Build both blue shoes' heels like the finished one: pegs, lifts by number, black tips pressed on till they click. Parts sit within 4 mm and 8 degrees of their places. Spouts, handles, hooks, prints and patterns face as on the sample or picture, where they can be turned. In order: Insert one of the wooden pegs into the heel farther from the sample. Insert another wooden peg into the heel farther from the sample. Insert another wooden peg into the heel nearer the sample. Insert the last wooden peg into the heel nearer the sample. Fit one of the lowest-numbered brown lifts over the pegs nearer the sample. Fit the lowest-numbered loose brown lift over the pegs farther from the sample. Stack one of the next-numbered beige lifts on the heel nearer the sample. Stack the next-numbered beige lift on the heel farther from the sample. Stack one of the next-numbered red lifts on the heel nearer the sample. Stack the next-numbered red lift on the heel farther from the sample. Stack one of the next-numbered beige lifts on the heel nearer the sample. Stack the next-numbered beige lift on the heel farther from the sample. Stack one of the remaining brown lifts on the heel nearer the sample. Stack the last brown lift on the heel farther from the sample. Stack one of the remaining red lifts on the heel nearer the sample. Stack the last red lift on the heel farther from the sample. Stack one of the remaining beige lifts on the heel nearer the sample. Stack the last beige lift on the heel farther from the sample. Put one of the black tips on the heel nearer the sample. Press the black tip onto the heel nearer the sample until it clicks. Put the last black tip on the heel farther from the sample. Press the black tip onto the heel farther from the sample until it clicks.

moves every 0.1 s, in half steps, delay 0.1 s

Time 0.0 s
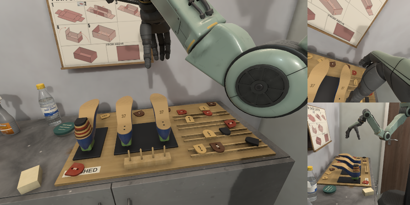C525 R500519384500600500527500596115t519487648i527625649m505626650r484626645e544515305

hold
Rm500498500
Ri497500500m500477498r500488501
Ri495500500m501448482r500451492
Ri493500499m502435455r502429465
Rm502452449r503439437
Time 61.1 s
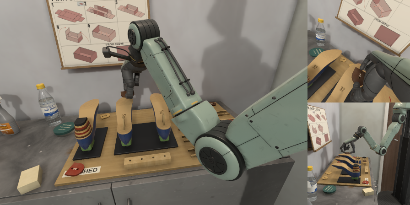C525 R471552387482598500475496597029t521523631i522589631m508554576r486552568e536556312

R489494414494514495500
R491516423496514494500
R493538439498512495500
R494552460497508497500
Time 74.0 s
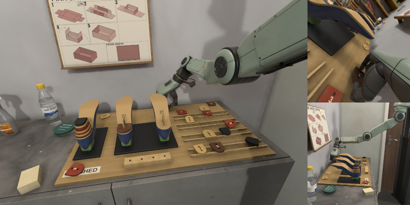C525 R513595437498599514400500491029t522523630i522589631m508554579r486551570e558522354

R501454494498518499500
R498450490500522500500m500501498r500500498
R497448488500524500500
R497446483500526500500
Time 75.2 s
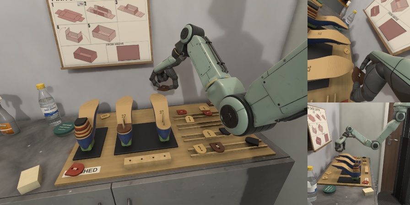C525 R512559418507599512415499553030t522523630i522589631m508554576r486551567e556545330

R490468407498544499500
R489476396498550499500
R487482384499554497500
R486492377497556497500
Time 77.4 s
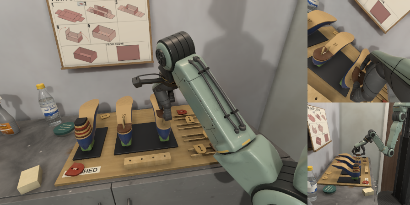C525 R507566369508600502482500598030t522523630i522589631m508554576r486551567e556563288

R499512502
R499512502
R500512500
R500510500
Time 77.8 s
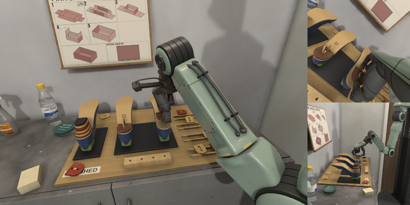C525 R507568369509600502482500598030t522523630i522589631m508554576r486551567e557564287

R499510502
R499510502
R499510502
R499512502500498500500
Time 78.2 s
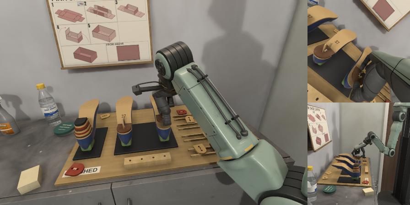C525 R507571369509600502482500598030t522523630i522589631m508554576r486551567e558564286

R499512502
R499508502
hold
hold
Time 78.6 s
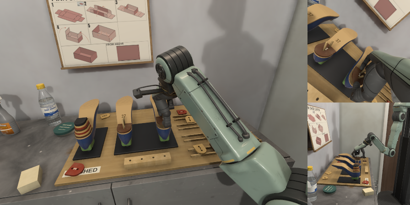C525 R507573369509600502481500598030t522523630i522589631m508554576r486551567e558564285

R500498500t499508498i501492498
R499496502t500503499i501497499
R499488502t500500501i500500501
R502478501t500499501i500501501
R509470509499506502500t498499503i499501503
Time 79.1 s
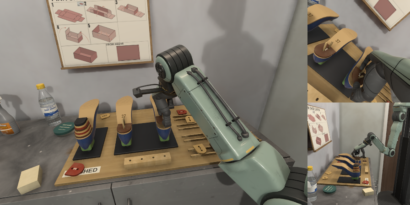C525 R507573369509600502481500598030t522523630i522589631m508554576r486551567e558564286

R520466523501516503500t498497504i499503504m500499502r500499502
R541480545501530503500t496494510i498506510m500499506r500498506
R560498565500544504500t499495508m500500507r500499507
R571514579499554506500t498497505m500500507r500499507
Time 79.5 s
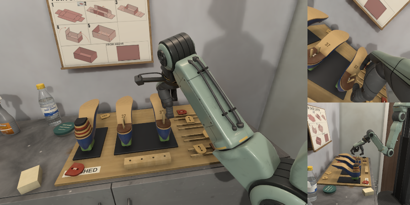C525 R512566374507600501494499600034t520520635i521593637m508554578r486550569e555563291

R576524583501560507500t501499501i500501501m500500507r500499506
R578530584503562508500t500499500m500499506r500499505
R578530584504562506500t501499500
R580528585506562505500m500499502r500500502
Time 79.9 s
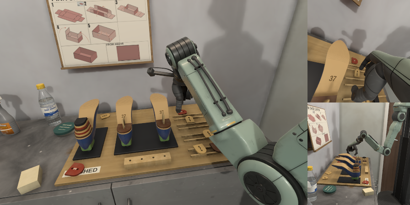C525 R528571392501600499537501593039t519516641i520597642m508553587r486549578e555560300

R580528585506562505500
R578530584507562503500
R576528583507560503500
R574528578507558503500
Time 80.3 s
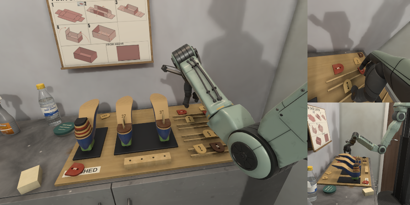C525 R545577411496600503575501566040t520516640i520597642m508552589r486549580e555555313

R571526575508556502500
R563528569509552500500
R554530560509546500500
R542536548506540501500
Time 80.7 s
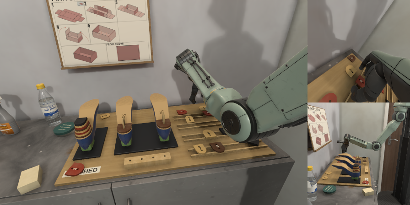C525 R560583428497600509596500529040t520516640i520597642m508552589r486549580e555546329

R532538537506532501500
R519534522504520500500
R509528509
R504516502
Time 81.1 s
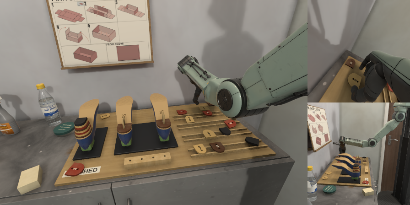C525 R568591437499599513600500505040t520516640i520597642m508552589r486549580e556538339

R500506500
hold
hold
hold
R498522499500502500500t500502496i500498496
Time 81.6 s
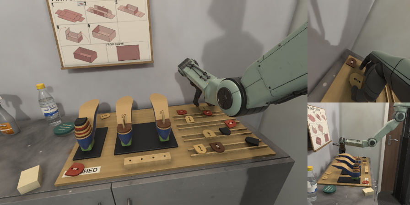C525 R568593437499599514600500505040t520516640i520597642m508552589r486549580e556538339

R497542501t501505492i501495492
R497536501t501505492i501495492
R499518502t502504492i502496492
R500510500t502504495i501496495
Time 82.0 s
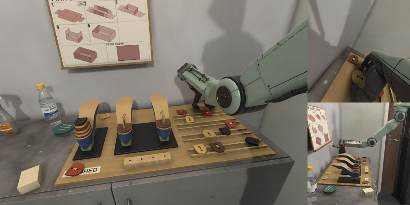C525 R568599437499599514600500504033t520520633i521592635m508552589r486549580e556537340

R503506499t502504497i501496497
Rt501503499i501496499
Rt499499503i500499500
Rt499501502i501497499m500500498r500500498
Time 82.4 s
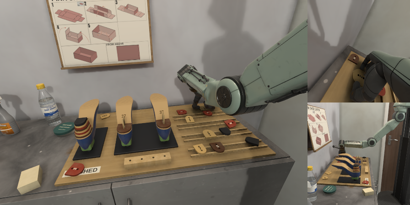C525 R568601437499599514600500504027t522524629i522588630m508552589r486549580e556537340

Ri500497499m500500497r500500496
R498498499500498500500t500503499i500496499m500500496
R498476499500486500500i500497500m500500497r500500497
R495452496500472500500m500500497r500501498
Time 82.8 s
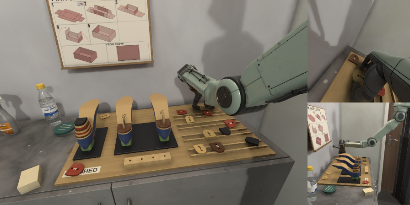C525 R568600437499599514600500504027t522524631i522587630m508552586r486549576e556538340

R490438489500464500500t501505497i501495499r500501498
R483434485501458498500t501506497i501494499m500500497r500501498
R479434484501454498500t501507497i501493498r500500498
R467436476500450500500t500507498i501492498m500501497r500500497
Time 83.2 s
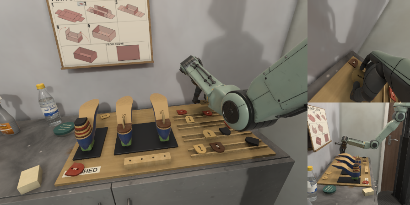C525 R565588435496599513595500530027t523524629i522588631m508552583r486550574e558545331

R453436468500446500500r500501497
R444436459500442500500t499508497i501491497m500501497
R431442449499434502500
R418450440497428501500t500509497i502489497m500500497r500501498
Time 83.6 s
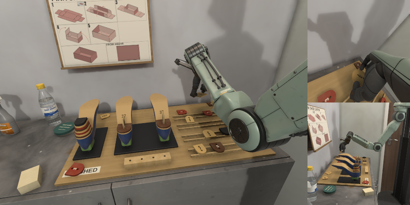C525 R556574428491599511575499566027t523524629i522588631m508553580r486551571e559552321

R410460437498426499500
R408468436499426502500
R407478433499426502500
R406482432499426502500
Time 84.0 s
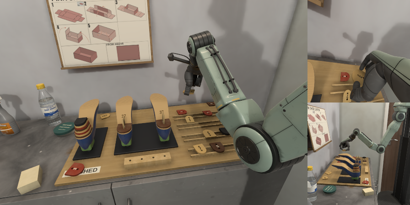C525 R537564414488599505529499596027t522524629i523588631m508553577r486552569e559556312

R405486434497428503500i501489496m500501499r500500499
R403490433497428503500
R404494432497426501500
R404496432497426501500
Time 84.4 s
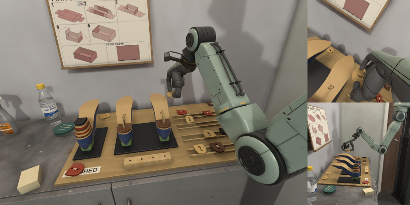C525 R516561399487599497474499597027t522524629i522588631m508554576r486552568e558558309

R403496433498426504500
R401496433497426503500
R401498433497426501500
R405502434497428501500
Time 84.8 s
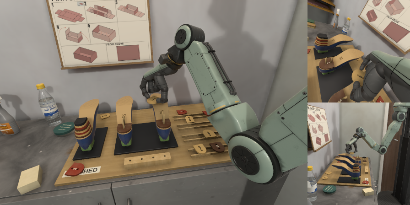C525 R495560383491599491427500568028t522524629i522588631m508554576r486551568e553556310

R412506438497434501500
R424508445497444503500
R439512456497454503500
R453516468497464501500
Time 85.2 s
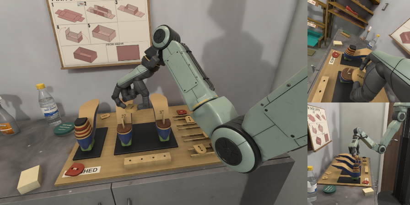C525 R478561371497599488404501529028t522524629i522588631m508554576r486551568e545553313

R472516480499480502500
R486516491499492502500
R495508496
R498502499
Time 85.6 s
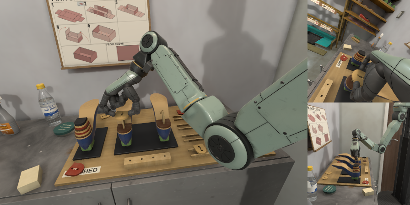C525 R470564365499599487400500506028t522524629i522588631m508554576r486551568e542552314

hold
hold
hold
R501500498497500501500
R504502500494500504500
